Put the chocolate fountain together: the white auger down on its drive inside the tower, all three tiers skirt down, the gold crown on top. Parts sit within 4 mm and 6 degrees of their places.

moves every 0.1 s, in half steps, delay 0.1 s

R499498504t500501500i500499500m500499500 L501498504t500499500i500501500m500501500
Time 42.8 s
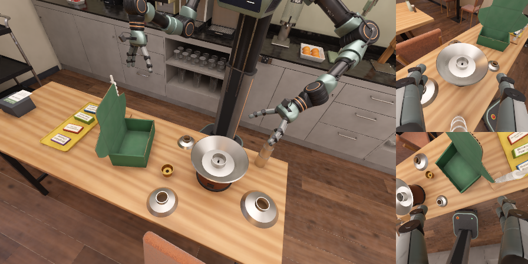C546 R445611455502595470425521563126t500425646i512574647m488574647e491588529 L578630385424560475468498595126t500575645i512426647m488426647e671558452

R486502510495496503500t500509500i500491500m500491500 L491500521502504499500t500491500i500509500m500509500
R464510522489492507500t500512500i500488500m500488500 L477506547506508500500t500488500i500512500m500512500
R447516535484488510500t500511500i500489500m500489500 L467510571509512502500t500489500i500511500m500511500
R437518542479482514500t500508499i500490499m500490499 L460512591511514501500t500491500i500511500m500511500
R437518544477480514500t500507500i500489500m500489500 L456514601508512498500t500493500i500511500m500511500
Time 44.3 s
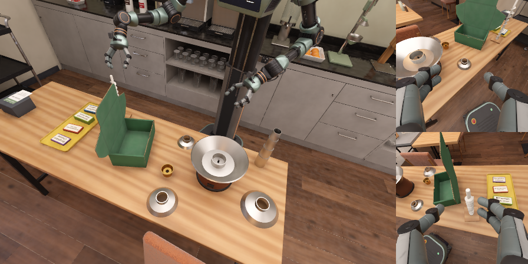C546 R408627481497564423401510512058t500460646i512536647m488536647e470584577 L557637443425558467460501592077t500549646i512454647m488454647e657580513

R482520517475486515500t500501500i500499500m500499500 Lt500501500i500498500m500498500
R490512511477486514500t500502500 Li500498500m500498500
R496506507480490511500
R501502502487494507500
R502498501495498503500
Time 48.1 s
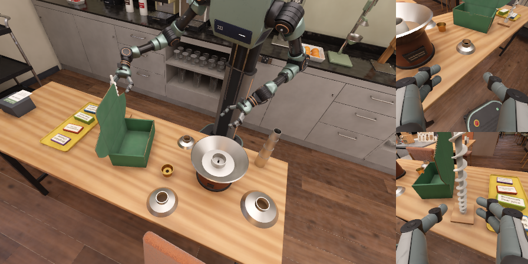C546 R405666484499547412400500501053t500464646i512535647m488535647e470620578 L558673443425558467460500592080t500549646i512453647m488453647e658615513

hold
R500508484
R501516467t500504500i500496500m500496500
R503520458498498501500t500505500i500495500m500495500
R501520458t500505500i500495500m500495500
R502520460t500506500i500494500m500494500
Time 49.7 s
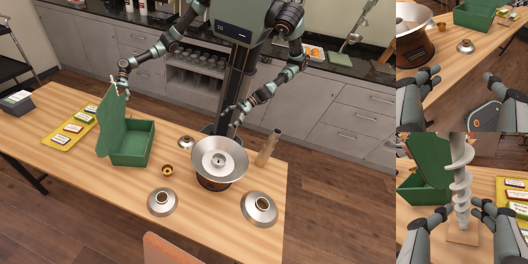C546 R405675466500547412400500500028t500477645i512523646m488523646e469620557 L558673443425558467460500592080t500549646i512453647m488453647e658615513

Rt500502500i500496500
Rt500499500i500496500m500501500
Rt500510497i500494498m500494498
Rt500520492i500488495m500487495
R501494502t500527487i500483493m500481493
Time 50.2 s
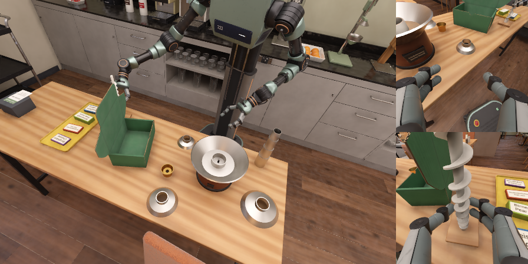C546 R405675466500547412400500500023t500480645i512520646m488521646e469620557 L558673443425558467460500592080t500549646i512453647m488453647e658615513

R501476502t500525488i500482493m500481493
R501456502i500481493m500480493
R495446505500492500500
R489442511500484500500
R483424513500480500500
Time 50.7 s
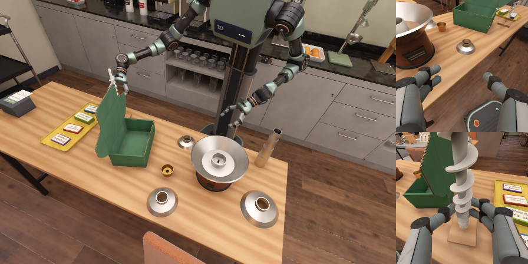C546 R404664468505547412400500494022t500481645i512520646m488520646e466619561 L558673443425558467460500592080t500549646i512453647m488453647e658615513

R485406512500480500500
R490390509500482500500
R501386502500484500500
R509388495502488499500
R514388490502492499500
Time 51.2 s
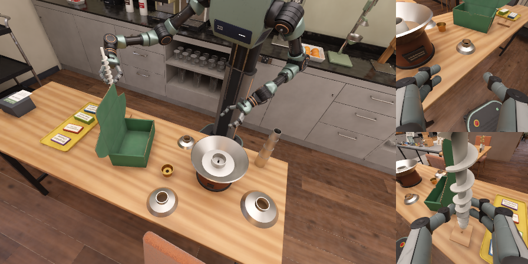C546 R402636469518548414402500479022t500481645i512520646m488520646e458611563 L558673443425558467460500592080t500549646i512453647m488453647e658615513

R519390485502494501500
R523392484
R526390481500496500500
R528394480
R530396480500496500500
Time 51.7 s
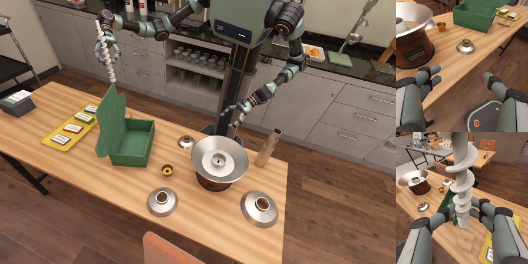C546 R408607464521549416403500475022t500481645i512520646m488520646e453605561 L558673443425558467460500592080t500549646i512453647m488453647e658615513

R532396479498496501500
R530396480498494499500
R528400482498490499500
R522418488498490499500
R516440492498492499500
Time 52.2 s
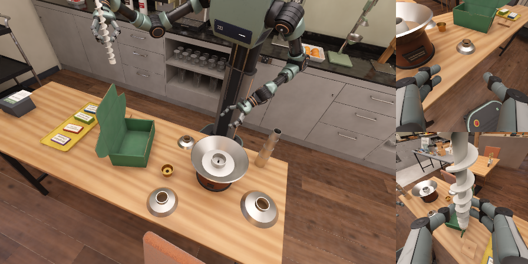C546 R415581459527548416405500469021t500481645i512520646m488520646e449597551 L558673443425558467460500592080t500549646i512453647m488453647e658615513

R510468497
hold
R501498502498500501500
hold
R502498501
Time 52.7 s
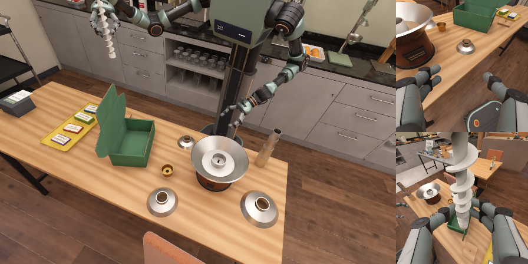C546 R416577458529547416405500467022t500481645i512520646m488520646e448596549 L558673443425558467460500592080t500549646i512453647m488453647e658615513

hold
B501500505
B503499515
B505498526
B508497537
B510497546
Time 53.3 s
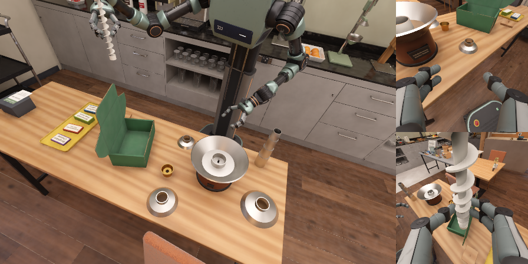C546 R419577449533547418407500462021t500481645i512520646m488520646e446596539 L562673441427558463455500589080t500549646i512453647m488453647e657615518

B512497555
B512497561
B514496569
B515495573
B516495576
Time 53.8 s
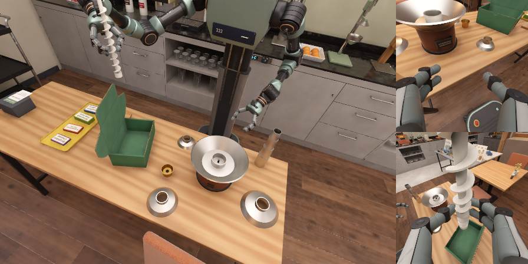C546 R438577411551547428418500442021t500481645i512520646m488520646e444596504 L579673437437558448436500577080t500549646i512453647m488453647e654615534

Rt500523490i500480492 B516496577
B516496578
B516496577
B516496575
B515496571
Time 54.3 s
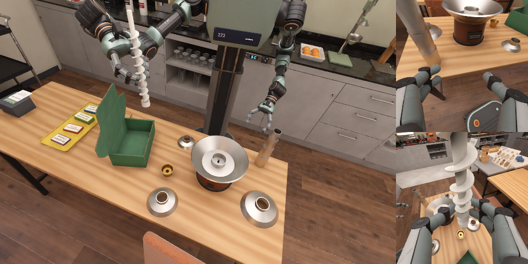C546 R474578371570547446439500421022t500481645i512519646m488520646e453596462 L601673436455558432417500555080t500549646i512453647m488453647e645615551

B513496565
B511496557
B510497549
B509497541
B506498531
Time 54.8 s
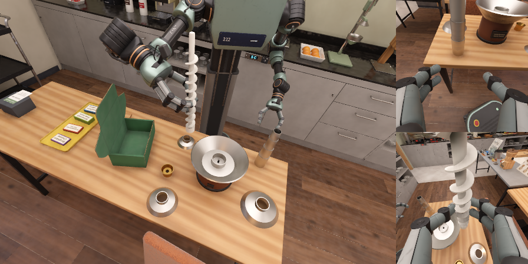C546 R508577349580547463458500409022t500481645i512519646m488520646e466596434 L618673441471558423406500535080t500549646i512453647m488453647e636615562

B504499521
B502500510
hold
hold
hold
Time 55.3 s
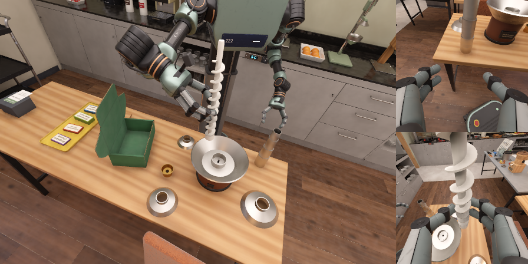C546 R517577345582547467463500407022t500481645i512519646m488520646e469596429 L622673442476558422405500530080t500549646i512453647m488453647e634615564

hold
hold
hold
hold
hold
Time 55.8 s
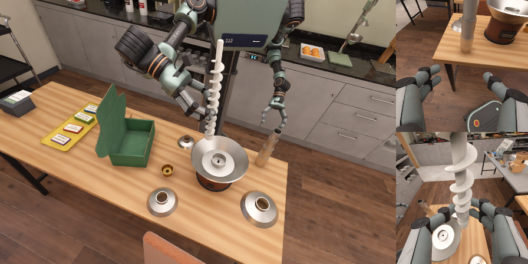C546 R517578345582547467463500407022t500481645i512519646m488520646e469596429 L622673442476558422405500530080t500549646i512453647m488453647e634615564

R510522516500496500500 L493502475500504500500
R520550530501492502500 L485506442498510501500
R529572540501486502500 L478510417496516501500
R535582545501484504500 L475512407497520503500
R535586547501488504500 L475512407495520503500
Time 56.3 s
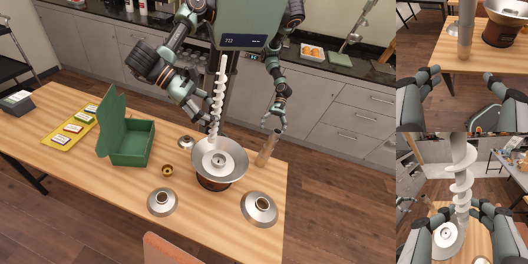C546 R523592353584549475471500404022t500481645i512519646m488520646e470604436 L617676426467556424408500540080t500549646i512452647m488452647e628627548

R536584548499492502500 L475512415494518502500
R534586551499492502500 L478512433494514502500
R532584551501494502500 L484510455497510503500
R534586549500494500500 L492504477
R536588548500494500500
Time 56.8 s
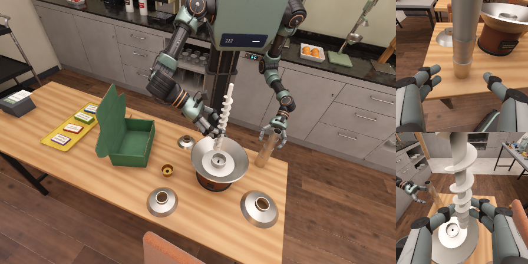C546 R532617365584550480477499403022t500481645i512519646m488520646e472618450 L611679409457552426414500551080t500549646i512452647m488452647e625634530

R533584545501494502500
R530580544501494502500
R526568535
R517554524500496500500
R508542514
